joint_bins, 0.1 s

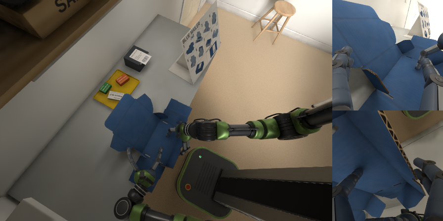R joints -30 -10 102 -20 -58 -109, 430 -2 826, 7 40 -92, -90 42 11, 96, tips 0 -57 145, 12 56 146, -12 56 146. L joints 15 14 53 76 -111 -21, 543 108 894, 50 -86 -11, -86 -51 2, 126, tips 0 75 145, 12 -74 147, -12 -74 147. Torso joints 696. Base. Camera 470 178 1617, 10 -38 -92, -89 -45 9

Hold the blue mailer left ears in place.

128 128 128 128 128 128 214 128 128 128 128 128 128 128 128 128 123 127 127 130 132 127 255 128 128 128 128 128 128 128 128 128 128 128 128 128
